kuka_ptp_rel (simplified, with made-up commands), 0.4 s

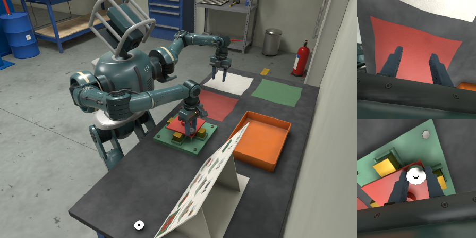R joints 105 1 -97 87 -76 85 78, 400 81 84, 1 0 -100, 11 -99 0, 31. L joints 84 126 -71 123 -75 99 -72, 182 506 112, 3 -7 -100, 94 34 0, 50. Torso joints 314. Base. Camera 1071 -571 819, -61 53 -58, 66 75 -1

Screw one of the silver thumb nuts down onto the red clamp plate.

R: PTP_REL {A1 2.42, A2 -0.69, A3 -2.70, A4 -0.22, A5 2.32, A6 -2.29, A7 39.40}
R: GRIP(0.0)
